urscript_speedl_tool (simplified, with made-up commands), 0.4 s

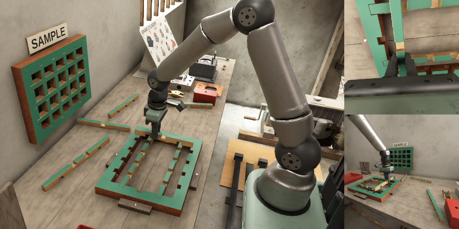R -15 625 854, 0 100 0, -28 0 -96, 15. Camera 690, 4 53 85, 100 -7 0

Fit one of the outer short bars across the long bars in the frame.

speedl(in_tool([0.010, 0.027, 0.024, 0.01, 0.00, -0.02]), a=5)
rq_move(254)
